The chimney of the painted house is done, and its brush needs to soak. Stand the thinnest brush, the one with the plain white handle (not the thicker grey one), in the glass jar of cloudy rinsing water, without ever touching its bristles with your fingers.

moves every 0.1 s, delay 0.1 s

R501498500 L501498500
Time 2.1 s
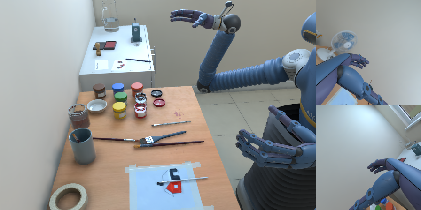C536 R529583519421496439440489579116t515473639i523611642m506611642r489611637e577701580 L557589354430488571571502570116t515527639i523389642m506389642r489389637e611719326

hold
Lr500512501
Lr499550491
Li501500500r500572464
Lr502560437
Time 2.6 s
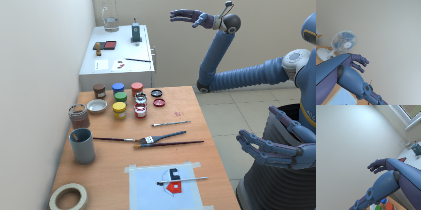C536 R529583519421496439440489579116t515473639i523611642m506611642r489611637e577701580 L557589354430488571571502570116t515527639i523389642m506389642r489426634e611718326

Lr502527446
hold
Lr501500492
hold
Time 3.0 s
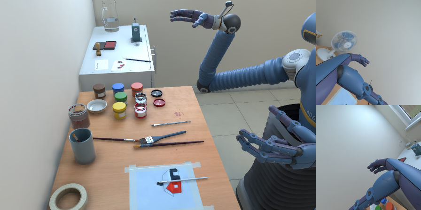C536 R529583519421496439440489579116t515473639i523611642m506611642r489611637e577701580 L557589354430488571571502570116t515527639i524389642m506389642r491469572e611718326

R502497501e501504495 L502496501
R503492501e499504485 L503492501e504497501
R503485501500500501500e499500478 L503486501500500501500e507492500
R503480500e501496476 L503481500e509487502
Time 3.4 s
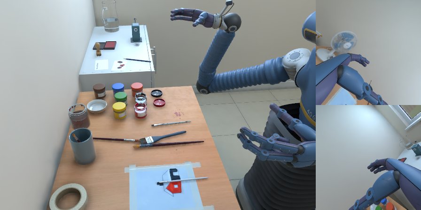C536 R529581519421496439440489579116t515473639i523611642m506611642r489611637e576701577 L557587354430488571571502570116t515527639i524389642m506389642r491469571e611717325

R502479500e504493476 L502478500e510484504
R502475501e505489476 L502475501e509480504
R502472501e503485476 L502472501e507477503
R501473500500500500500e503484478 L501472501e506477503
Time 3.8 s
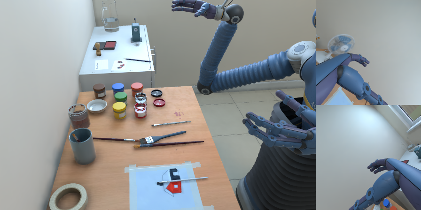C536 R530571519421495439440488579116t515473639i523611642m506611642r489611637e576695567 L558577354430487571571502570116t515527639i524389642m506389642r491469571e614708325

R500476500e506486482 L500476500e507481505
R500479501e508488486 L500479500e508484507
R501479501e508487487 L501478501e508483506
R501478501e508486486 L502477502e507482506
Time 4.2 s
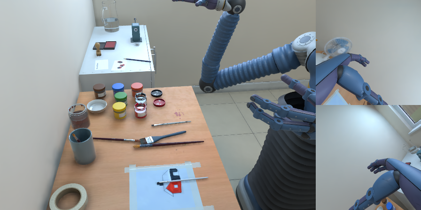C536 R530561519421495439439488579116t515473639i523611642m506611642r489612637e577687559 L558566354430487571571502570116t515527639i524389642m506389642r491469571e617698326

R501477501e507485486 L501477501e507482506
R501477501e507485486 L500477501e507482505
R501477501e507485486 L500477501e506481505
R500479501e508486488 L501478501e506483506
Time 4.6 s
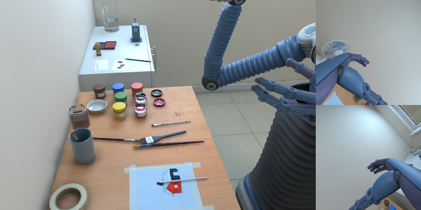C536 R530551519421495439439488579116t515473639i523611642m506611642r489611637e579679554 L558557354430487571571502570116t515527639i524389642m506389642r491469571e619688328

R500479501e507485488 L501478501e506483506
R500479501e506485487 L500478501e505482505
R501479501e507485488 L500479501e506483505
R501479501e506484487 L501478501e506482504
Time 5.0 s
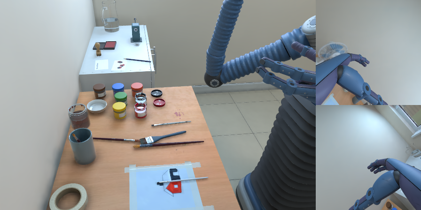C536 R530542519421495439439488579116t515473639i523611642m506611642r489611637e581671548 L558548354430487571571502570116t515527639i524389642m506389642r491469571e621679329

R501478501e505483486 L501477501e505481504
R501479501e506484487 L501479501e505482504
R500481501e507486488 L500480501e506484505
R500480501e506484486 L500479501e504482504
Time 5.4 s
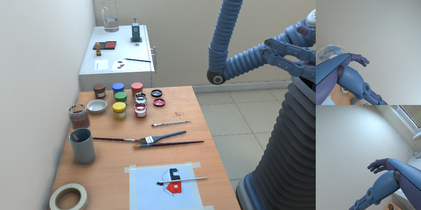C536 R530534519421495439439488579116t515473639i523611642m506611642r489611637e582663543 L558540354430487571571502570116t515527639i524389642m506389642r491469571e623670330

R500480501e505484485 L500479502e504482504
R500481501e505484484 L501480502e504482504
R500480502e504484483 L501480501e504483503
R501482502e505485481 L500482501e505484504
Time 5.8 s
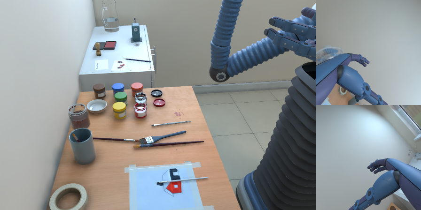C536 R529525519421495439439488579116t515473639i523611642m506611642r489612637e584655537 L557531354430487571571502570116t515527639i524389642m506389642r491469571e625662331

R501487501500500499500e509490482 L500487501e508488506
R500492501e508494482 L500491501e507493505
Re504499484 L501495501500500500500
hold
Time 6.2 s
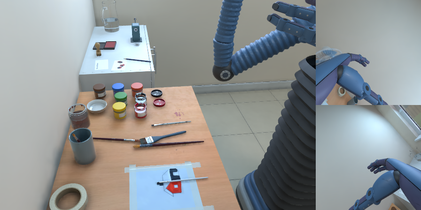C536 R529521519421496439439489579116t515473639i523611642m506611642r489612637e586649529 L557527354430487571571502570116t515527639i524389642m506389642r491469571e627656333

hold
R501497502 L501496502
hold
L502498502499500500500t500498501i500502500m500502500
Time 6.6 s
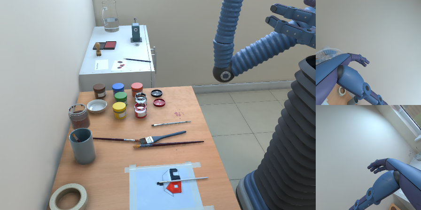C536 R528522519421496439439489579116t515473639i523611642m506611642r489611637e586650527 L556527354430487571571502570116t515527639i524389642m506389642r491469571e627656333

L500505504496502501500t500495502i500505500m500505500
L497515506492505503500t500492502i500508500m500508500
L495524507488507504500t500491502i500510500m500510500
L495529509486508505500t500490501i500510500m500511500
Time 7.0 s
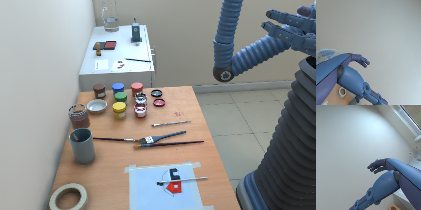C536 R529521519421496439439489579116t515473639i523611642m506611642r489611637e586650527 L556533355434492575574510566109t515520641i524396642m506396642r491469571e631659333

L494530510485509505500t500493503i500510500m500511500
L494530510485509505500t500490500i500510500m500510500
L494529510484509505500i500511500m500510500
L494529510484509505500t500495498i500511500m500510500e521509496
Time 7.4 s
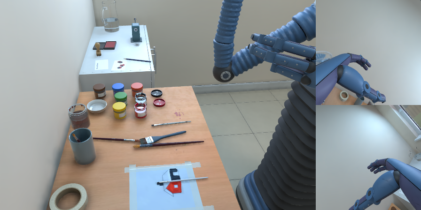C536 R529521519421496439439489579116t515473639i523611642m506611642r489611637e586649527 L553547360444505583580529552083t515508643i524410642m506410642r491469571e643667331

L494529510485509505500t500497500i500511500m500511500
L494528510485509505500t500492499i500510500m500511500
L494527510484509505500t500490500i500510500m500511500
L494527509484509505500t500493500i500511500m500511500
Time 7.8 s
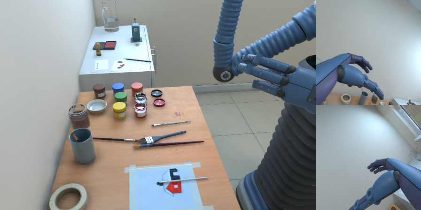C536 R529521519421496439439489579116t515473639i523611642m506611642r489611637e586650527 L551561364455521587583546532063t515502643i524424642m506424642r491469571e652670328

L495526510485509505500t500493501i500511500m500511500e507501496
L495526510485509505500t500491501i500506500m500505500e504500498
L494526510484509505500t500490501i500505500m500505500
L495525510484509505500t500489501i500504500m500504500
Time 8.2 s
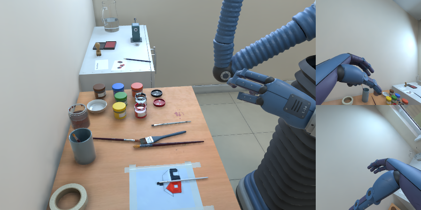C536 R529521519421496439439489579116t515473639i523611642m506611642r489611637e586650527 L548575367464537586582557509042t515492644i524435642m506435642r491469571e656670326

L495524510484509505500t500489500
L495524510485509505500t500497500i499502499m500502499
L495524510485509505500t500488501i499507498m500506498r500499497
L496523510484509505500t499498500i500499500m501500500r500499500
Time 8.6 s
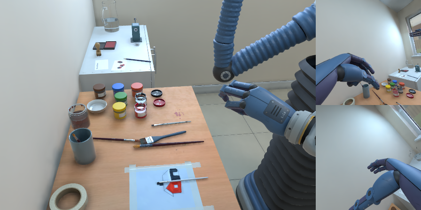C536 R529521519421496439439489579116t515473639i523611642m506611642r489611637e586649527 L546588371472553580576563485027t515482644i523440642m506440642r491469571e657668323

L496522510484509505500t500498500i500499501m500500501r500500501e494495496
L496522510484509505500i500496501m500497501
L496522511484509505500
L496521510485509505500
